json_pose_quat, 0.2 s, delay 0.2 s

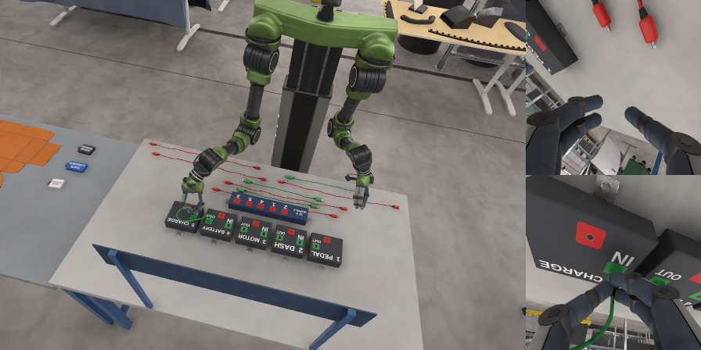R 610 -364 82, 52 11 -85, -42 90 -14, 0, tips 0 -9 145, 12 4 145, -12 7 147. L 398 343 98, 68 15 -71, -65 56 -51, 25, tips 0 22 146, 12 -20 146, -12 -20 146. Base. Camera 1244 -17 1203, -63 -7 -78, -21 97 8
{"right": {"position": [0.610, -0.364, 0.082], "rotation": [0.276, -0.228, 0.934, -0.008], "gripper": 0.000, "thumb": [0.000, -0.009, 0.145], "index": [0.012, 0.004, 0.145], "middle": [-0.012, 0.007, 0.147]}, "left": {"position": [0.398, 0.343, 0.098], "rotation": [0.361, -0.456, 0.806, -0.112], "gripper": 0.025, "thumb": [0.000, 0.022, 0.146], "index": [0.012, -0.020, 0.146], "middle": [-0.012, -0.020, 0.146]}, "base": [0.000, 0.000, 0.000]}

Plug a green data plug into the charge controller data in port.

{"right": {"position": [0.600, -0.366, 0.093], "rotation": [0.275, -0.229, 0.934, -0.009], "gripper": 0.026, "thumb": [0.000, -0.023, 0.145], "index": [0.012, 0.021, 0.147], "middle": [-0.012, 0.022, 0.146]}, "left": {"position": [0.401, 0.351, 0.098], "rotation": [0.373, -0.478, 0.787, -0.115], "thumb": [0.000, 0.022, 0.145], "index": [0.012, -0.021, 0.146], "middle": [-0.012, -0.021, 0.146]}}
